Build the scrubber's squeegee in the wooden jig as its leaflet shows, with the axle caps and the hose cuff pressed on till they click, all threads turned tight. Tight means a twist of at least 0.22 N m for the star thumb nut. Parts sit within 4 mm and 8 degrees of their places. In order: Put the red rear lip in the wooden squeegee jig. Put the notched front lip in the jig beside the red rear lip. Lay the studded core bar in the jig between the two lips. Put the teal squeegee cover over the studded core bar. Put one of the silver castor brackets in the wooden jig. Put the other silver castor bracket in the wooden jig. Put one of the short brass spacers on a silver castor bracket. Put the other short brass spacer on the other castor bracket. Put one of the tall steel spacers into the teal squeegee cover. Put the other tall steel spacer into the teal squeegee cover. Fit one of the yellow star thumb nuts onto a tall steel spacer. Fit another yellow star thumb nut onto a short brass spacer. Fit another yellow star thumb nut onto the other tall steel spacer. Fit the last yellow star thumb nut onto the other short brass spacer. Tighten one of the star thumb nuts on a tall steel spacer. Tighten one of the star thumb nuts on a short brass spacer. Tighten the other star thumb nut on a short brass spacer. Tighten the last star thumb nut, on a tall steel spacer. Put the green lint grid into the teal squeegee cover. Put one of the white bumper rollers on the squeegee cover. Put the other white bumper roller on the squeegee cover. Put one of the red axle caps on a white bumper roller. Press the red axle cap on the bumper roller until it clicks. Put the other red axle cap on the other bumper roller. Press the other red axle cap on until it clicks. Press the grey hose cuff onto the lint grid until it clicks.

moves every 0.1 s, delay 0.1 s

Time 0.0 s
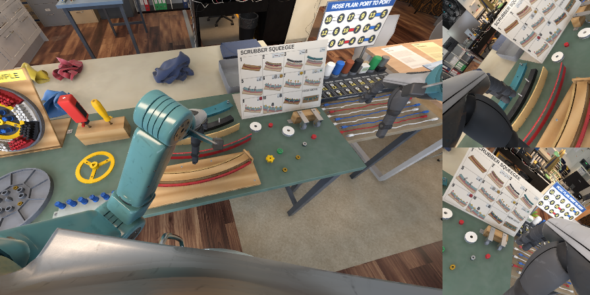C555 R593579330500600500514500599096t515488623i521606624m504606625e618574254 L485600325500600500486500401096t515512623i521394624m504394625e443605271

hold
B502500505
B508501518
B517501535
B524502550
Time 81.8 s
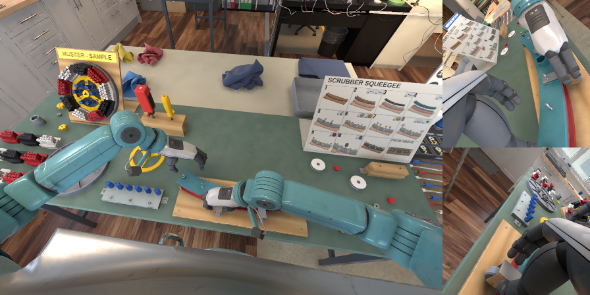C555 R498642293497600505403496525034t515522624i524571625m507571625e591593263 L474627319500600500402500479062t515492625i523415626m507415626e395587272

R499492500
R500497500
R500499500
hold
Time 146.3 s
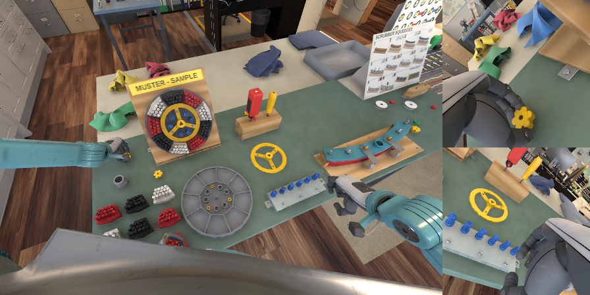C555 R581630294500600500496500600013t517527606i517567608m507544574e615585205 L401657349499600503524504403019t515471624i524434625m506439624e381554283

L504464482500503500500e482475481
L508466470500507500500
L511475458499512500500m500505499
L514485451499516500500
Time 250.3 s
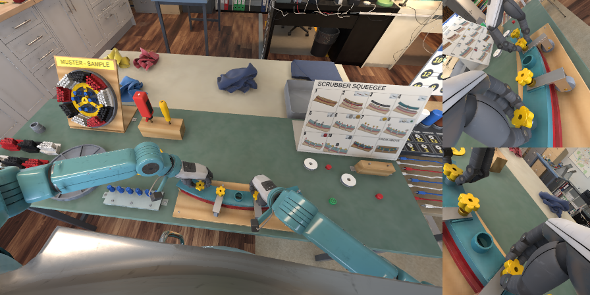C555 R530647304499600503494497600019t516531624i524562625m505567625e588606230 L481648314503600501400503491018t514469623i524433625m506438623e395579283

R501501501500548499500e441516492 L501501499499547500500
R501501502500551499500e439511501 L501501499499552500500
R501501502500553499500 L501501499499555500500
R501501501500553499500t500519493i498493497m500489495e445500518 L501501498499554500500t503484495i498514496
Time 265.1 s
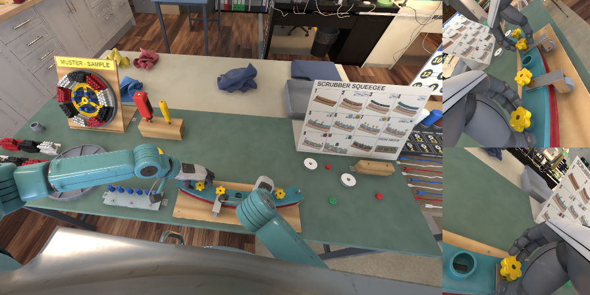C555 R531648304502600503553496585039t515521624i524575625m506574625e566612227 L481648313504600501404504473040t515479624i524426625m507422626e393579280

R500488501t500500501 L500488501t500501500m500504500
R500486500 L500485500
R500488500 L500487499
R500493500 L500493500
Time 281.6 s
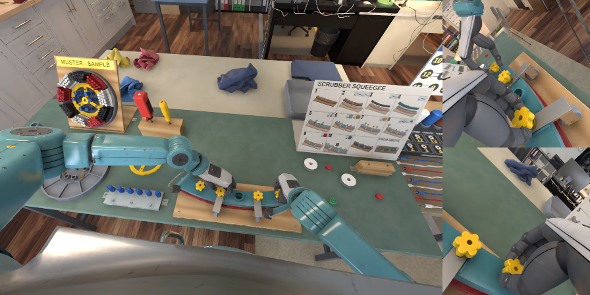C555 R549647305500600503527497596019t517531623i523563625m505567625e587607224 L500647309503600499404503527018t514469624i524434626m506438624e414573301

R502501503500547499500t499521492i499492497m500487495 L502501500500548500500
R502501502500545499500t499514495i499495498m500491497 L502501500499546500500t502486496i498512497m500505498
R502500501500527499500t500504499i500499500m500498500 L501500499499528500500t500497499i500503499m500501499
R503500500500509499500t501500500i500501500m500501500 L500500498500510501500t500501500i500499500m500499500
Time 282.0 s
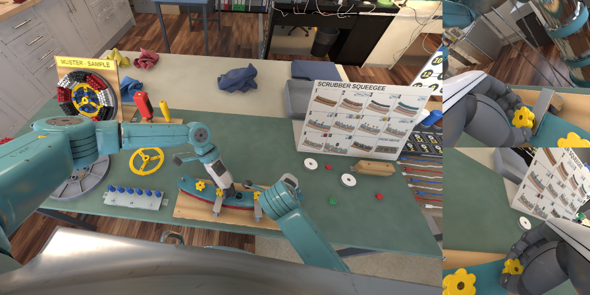C555 R549647306502600502579497562019t517531623i524563624m505567625e566612228 L501647309503600497438504579019t515470624i524433626m506438624e428574305

R504500499t500499500i500502501m500502500 Lt500501500i500499500m500499500
Ri500503501m500503500 L499500497t500502500i500498500m500498500
R502501499500499500500t499500499i499503500m500503500 Lt500502500i500498500m500497500
Rt497496500i499506500m500505500 Lt501506500i500494500m500492501
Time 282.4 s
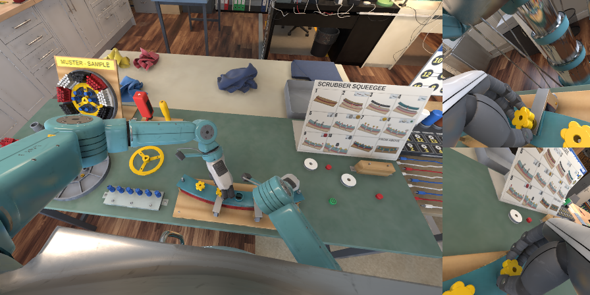C555 R550647306503600502581496559026t519527624i524566625m505569625e566612228 L500647308502600497441503581024t514472624i525431626m506436624e428573305

Rt496494500i500507500m500503500 Lt501507500i499497500m501490501
Rt495494500m501501500 Lt501505500m501491501
Rt495496500i500502500m501500500 Lm501497500
Rt498499500 L501500500m500501500
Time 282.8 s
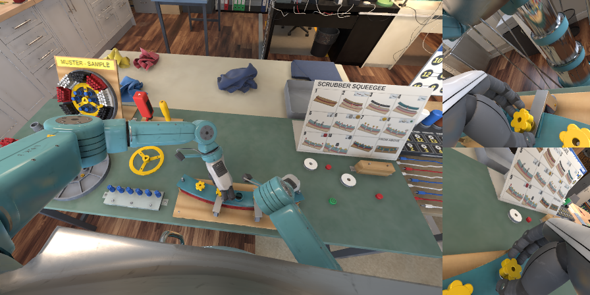C555 R550647306503600502581496559037t515521624i524573625m506572625e566612228 L500647308502600497441503581037t515478624i524427626m507426625e428574305

R499499501t500501500
hold
hold
R499500500500478500500e528496494 L499501500500478500500
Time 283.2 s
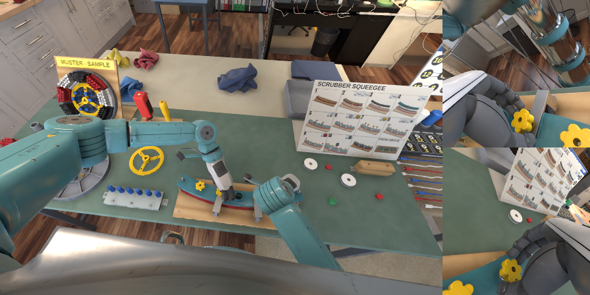C555 R550647306503600502580496559037t514521624i523573625m506572625e566612228 L500647308502600497441503581036t515479624i524427626m506427625e428574305

R498500499500457500500 L498501500500457500500
R499500497500452500500 L497500500500451500500
R499500498500454501500e559480496 L499500499500454499500e465501485
R500500499500455501500 L500499499500456499500e470516475
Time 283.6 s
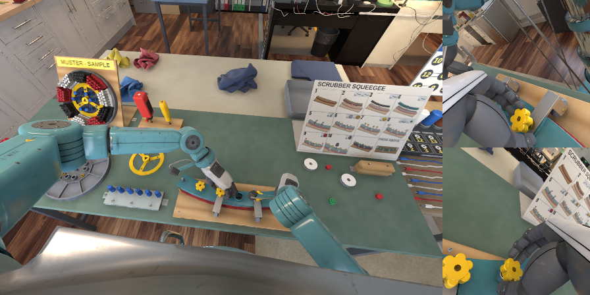C555 R549647305502600503537496593036t514521624i523573625m506572625e589606225 L499647308502600499407502537036t515479624i524427626m506428625e413574300

R501500499500455500500 L500499498500456499500e476534461
R500500499500455500500 L499500499500455500500
R500500499499453501500 L499500500501452500500e495539453
R500500499499451501500 L499500501501450500500
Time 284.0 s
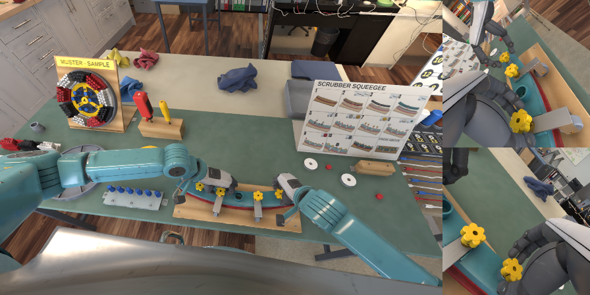C555 R549647305500600504472497596036t514521624i523573625m506572625e610593230 L499647308503600500404503473036t515479624i524427626m506428625e406588283

R502499500500452501500 L499500501501451500500
R502500500500455501500 L499500501501454500500
R503500501499457501500 L499500500501455500500
R502499501499458501500 L499501499501456501500e537526468
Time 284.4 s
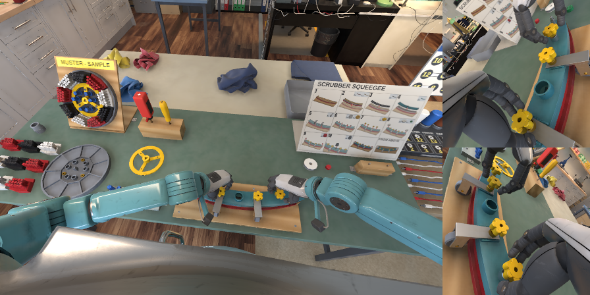C555 R549648304499600502418498557036t514521624i523573625m506572625e620578245 L499647308503600502443503418036t515479624i524427626m506428625e415603266

R502499501500457501500 L500501499500456501500
R501499501500452501500 L500500499500452501500
R500499501499448501500 L500501498500448501500e559514476
R499499501499447500500 L500501498500447502500
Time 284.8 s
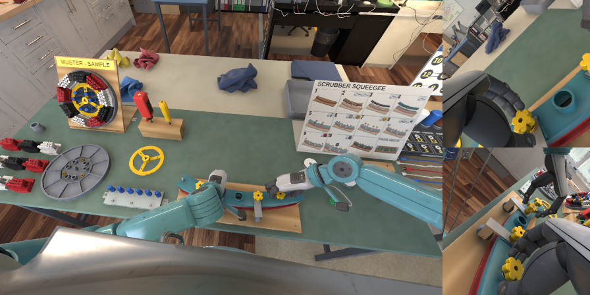C555 R550647305497600501400497494036t514521624i523573625m506572625e614577258 L499647308501600503507503400036t515479624i524427626m506428625e435611254

R500499501499454500500t501503500i501497500m500497500 L500500498500453502500t500497500i500506499m500503500
R501499501499473500500t501508500i501491500m500491500 L501500497499472501500t500492500i500507499m500509500
R501500500500490500500t501511500i500489500m500490500 L501501496t500489500m500510500
Rt500504500i499499500m500498500 L500500497500499501500t500495500i500504500m500505500
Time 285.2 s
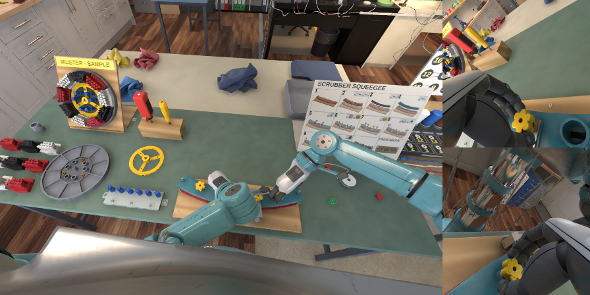C555 R550647305497600498417496445027t515526624i524567625m507567625e607577267 L499647307499600503558503418027t515475624i524433625m506433625e450611250

R501501500500500499500t501511497i499498498m500496497 L499500498t501500500i500501500m500500499
R502501500t502520493i499494497m499492495 Lt501492497i499506498m500504498
R501500499500507500500t502522492i499490497m499489495 L500501499500507500500t502484495i498510497m500507497
R500500498500527500500t501520493i498489497m499486495e518498480 L499501499500526500500t501488497i499507498m500505498e467501507
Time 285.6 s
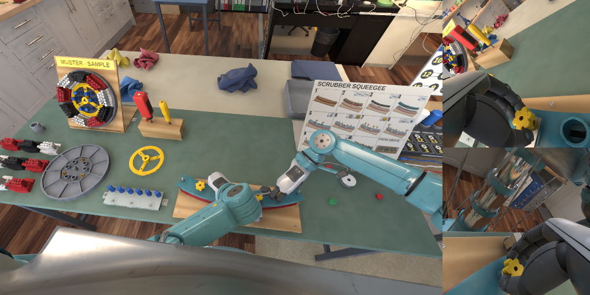C555 R551647305497600498417497445020t516531623i524565624m506567625e608577266 L499647307498600503557504418021t515471624i524433625m506437624e449611250

R499500498500545500500t500515496i499493499m500488497 L498501500500545500500t501487496i498509497m500505498
R499500498500553500500t500512497i499496500m500489497 L498501501499553500500t501485495i498511497m499506498
R499501499500553500500t500516495i499495499m500489496 L499500501499553500500t501482495i498512497m499507498e440486525
R499501499500548500500t501519494i499494498m500487495 L499500501500548500500t501481493i498514496m500508497
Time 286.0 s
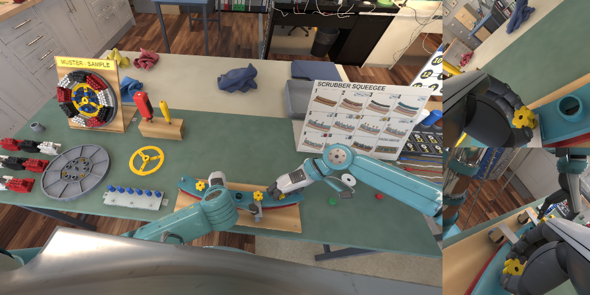C555 R550647304497600500400497505020t516530623i524563625m506567625e618576252 L499647307500600504497504400019t516470623i524433625m506438624e426608258

R499501499500543501500t501520493i499492498m500486495e509505471 L499501501500543500500i498515496
R498501499501541501500 L500501501499541500500
R498501499501541500500t501522492i498491497m500484494 L500500501499541500500
R498501500500542500500 L500501501499542500500
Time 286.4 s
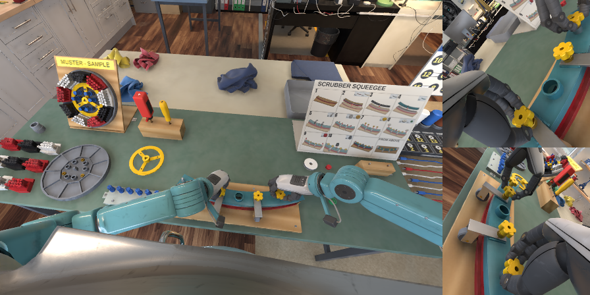C555 R549647304498600502423497563019t515531623i524562625m506567625e619580240 L498647308501600503438504422019t516469623i524433625m506438624e410599270

R498501501500545500500 L501501500499545500500
R498501501501548500500 L501501500498547500500
R499500501501548500500 L501501500498547500500
R500500501500546500500 L500501500499545500500
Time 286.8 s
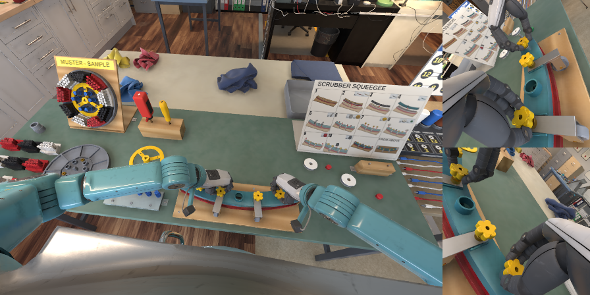C555 R548647304499600503478496597019t514530623i524561624m506566625e606596228 L499647308503600501403503477019t515469623i524433625m506438624e406584288

R500501501500545500500 L500501500499544500500
R500501502500546499500 L501501500499545501500
R500501502500547499500e440523504 L501501500499547501500
R500500502500550499500 L501501499499551500500
